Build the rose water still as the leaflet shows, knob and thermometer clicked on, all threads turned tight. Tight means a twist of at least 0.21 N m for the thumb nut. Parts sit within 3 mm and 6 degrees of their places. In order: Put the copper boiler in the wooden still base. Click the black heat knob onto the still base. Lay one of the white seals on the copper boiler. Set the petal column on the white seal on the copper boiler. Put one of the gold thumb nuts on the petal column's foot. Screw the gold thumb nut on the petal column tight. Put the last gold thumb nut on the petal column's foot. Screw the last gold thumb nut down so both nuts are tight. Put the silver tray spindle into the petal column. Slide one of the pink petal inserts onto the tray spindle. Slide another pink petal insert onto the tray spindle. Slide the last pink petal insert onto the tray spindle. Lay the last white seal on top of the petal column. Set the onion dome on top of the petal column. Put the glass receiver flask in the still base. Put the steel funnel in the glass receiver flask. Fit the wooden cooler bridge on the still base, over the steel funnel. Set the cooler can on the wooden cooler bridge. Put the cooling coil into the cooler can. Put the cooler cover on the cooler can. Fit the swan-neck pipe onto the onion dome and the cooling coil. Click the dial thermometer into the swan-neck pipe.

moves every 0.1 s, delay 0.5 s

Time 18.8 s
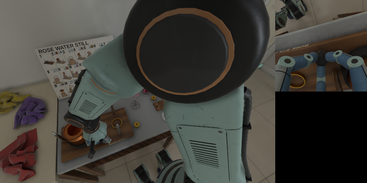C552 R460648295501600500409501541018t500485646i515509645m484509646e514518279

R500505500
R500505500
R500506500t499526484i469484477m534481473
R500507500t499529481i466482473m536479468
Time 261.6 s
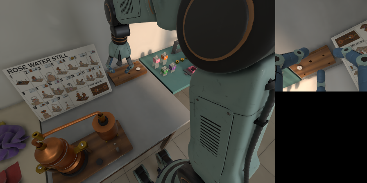C552 R482602367490599508410487542052t500466646i529517646m470517647e529517288

R518521547500491497500
R518525546500491497500
R516531542499491497500
R514537537499491498500
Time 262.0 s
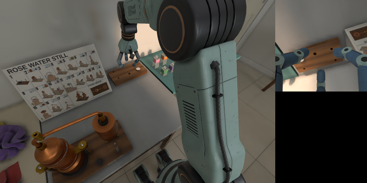C552 R490610387493600505404492527052t500466646i529517646m470517647e525526304

R510541528500492498500
R506540518500494498500
R503533509500496499500
R501523504500497500500
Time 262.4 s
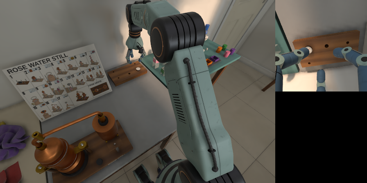C552 R499619407497600502401496513052t500466646i529517646m470517647e525543323

R500510501
hold
hold
R500500500
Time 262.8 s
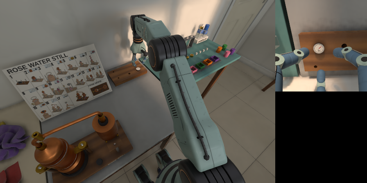C552 R504636419500600500400500501052t500466646i529517646m470517647e525562335

R500502500t500505500i496497500m505498500
R500509500
R500517501t500505500m505497500
R500519501t500505500i496498500m504497500
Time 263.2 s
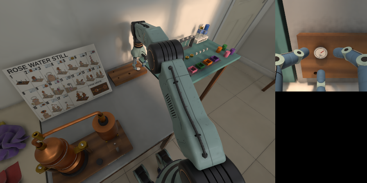C552 R504643420500600500400500498052t500466646i529517646m470517647e525565337

R500516500t500505500i496498500m504497500
R500509500t500505500i496498500m505497500
Rt500505500i496498500m505497500
Rt500505500i496498500m505498500
Rt500505500i496498500m505497500
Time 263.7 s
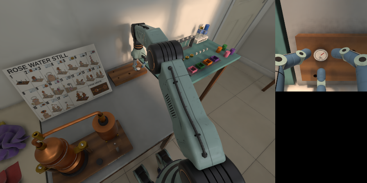C552 R504647421500600500400500498042t500471646i526515646m475515647e524567338

Rt500499500i496498500m501500500
Rt500506497i492495496m509494495
Rt500519490i477486486m524486485
Rt500530482i466480473m536480472
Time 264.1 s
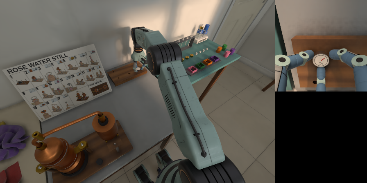C552 R504650421500600500400500498031t500477646i521513646m480512647e524568338

Rt500532480i464479470m537479469
R500501500m537479470
Rt500530481i464479471
hold
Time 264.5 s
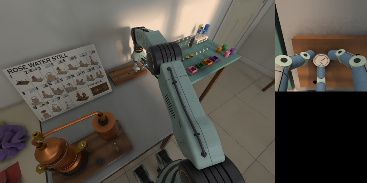C552 R504650421500600500400500498029t500478647i519512647m481511647e524568338

R500497500
R500491500
R499480499
R499468498
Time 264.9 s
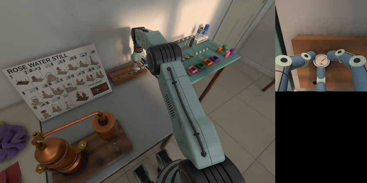C552 R504651421500600500400500498025t500480645i518511645m483510645e524568338

R497458493
R494453486
R490453477
R487458469
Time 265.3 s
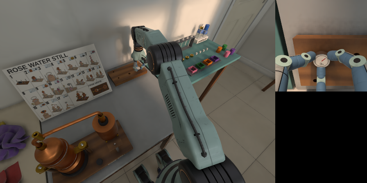C552 R504647420500600500400500498025t500480645i518511645m483510645e525566337

R484465463
R482471459
R480475455
R479478453
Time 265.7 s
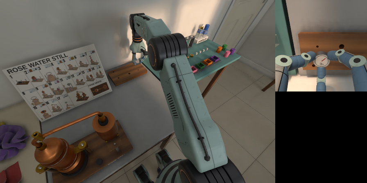C552 R501627415500600500400500498025t500480645i518511645m483510645e524554331

R479481453
R479482453
R479482453
R478481452
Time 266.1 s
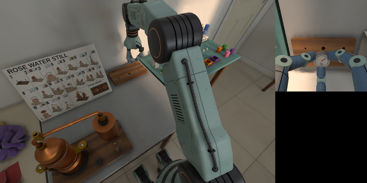C552 R495615400500600501400500498025t500480645i518511645m483510645e523541320

R478481452
R479481453
R479481452
R479482453
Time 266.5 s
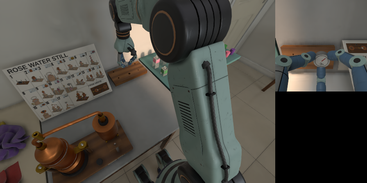C552 R485607380500600501400500498025t500480645i518511645m483510645e523527304

R478481453
R479481453
R479481452
R479481452499499500500
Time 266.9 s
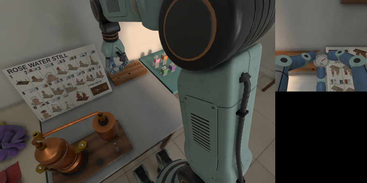C552 R475598357500600501400500498025t500480645i518511645m483510645e525517287

R478482454
R478482453
R479482453
R478481452
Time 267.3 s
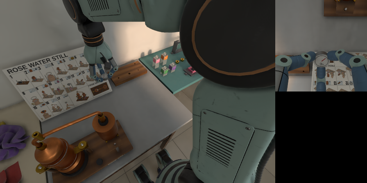C552 R465589336500600501400500498025t500480645i518511645m483510645e529513277

R478481453
R478482454
R478482454
R478482453
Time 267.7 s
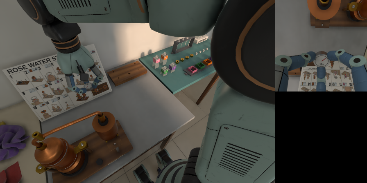C552 R456581316500600501400500498025t500480645i518511645m483510645e532511273

R480484455
R482488459
R486497471
R492508484t500529483i464479470m536479471
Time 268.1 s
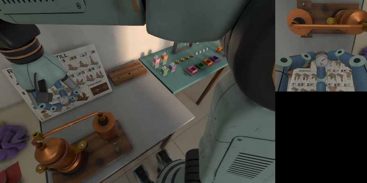C552 R446573295500600501400500498025t500480645i518511645m483510645e530511271

R496511493
hold
hold
R500500500499500500500
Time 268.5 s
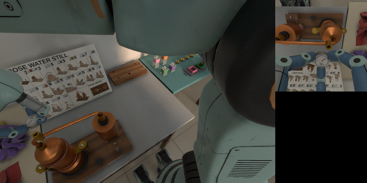C552 R439568278500600501400500497025t500480645i518511645m483510645e525512269

hold
hold
R500500500500500501500
R500501500
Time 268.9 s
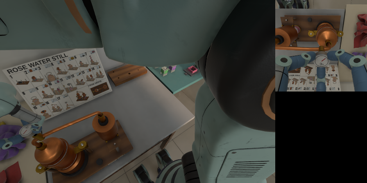C552 R438571276500600501400500498025t500480645i518511645m483510645e525512269

R500502500
R500504501
R500505501
R500506500
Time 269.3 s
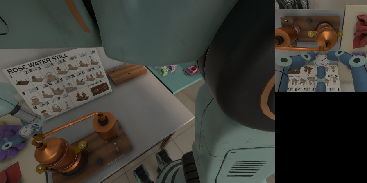C552 R438571276500600500400500498025t500480645i518511645m483510645e525512269

R500506500
R500505500
R500506500
R500508500500500500500
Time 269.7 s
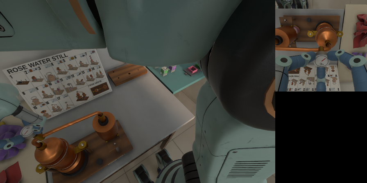C552 R438573277500600500400500498025t500480645i518511645m483510645e525512269

R499508500
R499508500
R499510500
R499512500
